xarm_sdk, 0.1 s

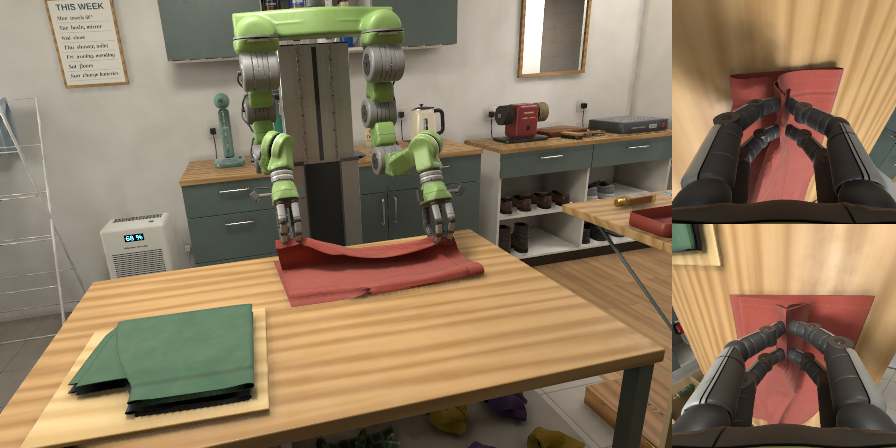R 437 -184 96, 47 0 -88, -88 -3 -47, 0, tips 18 -4 148, 18 12 147, -18 10 147, -18 -6 148. L 500 210 63, 43 0 -90, 90 2 43, 1, tips 18 6 146, 18 -10 145, -18 -9 146, -18 7 147. Base. Camera 1549 -278 488, -93 18 -31, 21 98 -7
right.set_servo_cartesian([436.5, -184.5, 95.8, -152.0, -0.7, -88.5])
right.set_gripper_position(0)
right.move_thumb(18.2, -3.8, 147.6)
right.move_index(18.4, 11.9, 147.2)
right.move_middle(-18.4, 10.2, 147.4)
right.move_ring(-18.4, -5.7, 147.6)
left.set_servo_cartesian([499.6, 210.0, 62.6, 154.4, 0.7, 90.8])
left.set_gripper_position(6)
left.move_thumb(18.1, 6.5, 146.1)
left.move_index(18.4, -10.5, 145.3)
left.move_middle(-18.4, -8.9, 146.2)
left.move_ring(-18.4, 7.2, 147.2)
base.move(0.0, 0.0, 0.0)

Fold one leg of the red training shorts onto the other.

right.set_servo_cartesian([420.8, -185.7, 77.3, -151.8, -0.6, -88.7])
right.move_thumb(18.4, 22.5, 131.8)
right.move_index(18.4, -24.6, 125.4)
right.move_middle(-18.4, -25.2, 125.0)
right.move_ring(-18.4, 29.0, 124.0)
left.set_servo_cartesian([494.7, 210.2, 55.2, 153.4, 0.4, 90.5])
left.set_gripper_position(0)
left.move_thumb(18.7, -15.9, 132.6)
left.move_index(18.4, 21.2, 127.1)
left.move_middle(-18.4, 24.3, 125.7)
left.move_ring(-18.4, -28.0, 124.4)
base.move(-0.2, 0.0, 0.0)
